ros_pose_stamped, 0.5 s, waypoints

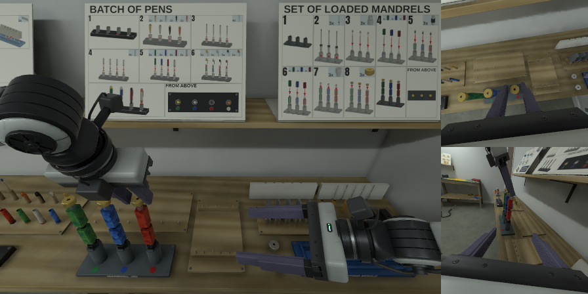R 422 -35 1000, 23 91 -34, 97 -25 0, 100. L 446 203 1062, 45 3 -89, 6 -100 0, 35. Base. Head 4 31. Camera 160 6 1367, 85 6 -52, 7 -100 0
right_pose: {position: {x: 0.4223, y: -0.0352, z: 0.9998}, orientation: {x: -0.646, y: -0.502, z: -0.453, w: 0.354}}
right_gripper: {position: 0.0997}
left_pose: {position: {x: 0.4456, y: 0.2033, z: 1.0624}, orientation: {x: -0.972, y: -0.031, z: -0.232, w: 0.007}}
left_gripper: {position: 0.0347}
base: {forward: 0.0000, left: 0.0000, turn_left: 0.000}
head: {pan: 0.072, tilt: 0.542}

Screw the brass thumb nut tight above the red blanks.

right_pose: {position: {x: 0.4223, y: -0.0352, z: 0.9999}, orientation: {x: -0.646, y: -0.502, z: -0.453, w: 0.354}}
left_pose: {position: {x: 0.4451, y: 0.2034, z: 1.0554}, orientation: {x: -0.999, y: -0.033, z: -0.019, w: 0.000}}
